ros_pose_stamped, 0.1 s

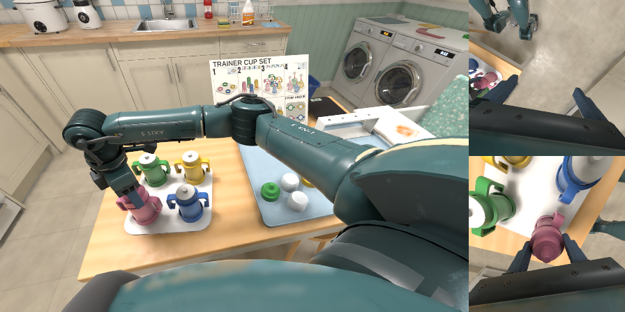R 469 33 112, 0 -1 -100, -99 -17 0, 60. L 262 361 372, 0 0 -100, 0 100 0, 110. Base. Head -32 45. Camera 98 -43 530, 60 -37 -71, -53 -85 0
right_pose: {position: {x: 0.4690, y: 0.0335, z: 0.1122}, orientation: {x: 0.766, y: -0.643, z: 0.002, w: 0.002}}
right_gripper: {position: 0.0596}
left_pose: {position: {x: 0.2618, y: 0.3606, z: 0.3719}, orientation: {x: 0.000, y: 1.000, z: 0.000, w: 0.000}}
left_gripper: {position: 0.1100}
base: {forward: 0.0000, left: 0.0000, turn_left: 0.000}
head: {pan: -0.554, tilt: 0.787}

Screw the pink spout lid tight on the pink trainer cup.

right_pose: {position: {x: 0.4685, y: 0.0339, z: 0.1112}, orientation: {x: 0.766, y: -0.643, z: -0.002, w: 0.003}}
right_gripper: {position: 0.0696}
left_pose: {position: {x: 0.2616, y: 0.3605, z: 0.3715}, orientation: {x: 0.000, y: 1.000, z: 0.000, w: 0.000}}
base: {forward: -0.0001, left: -0.0002, turn_left: 0.000}
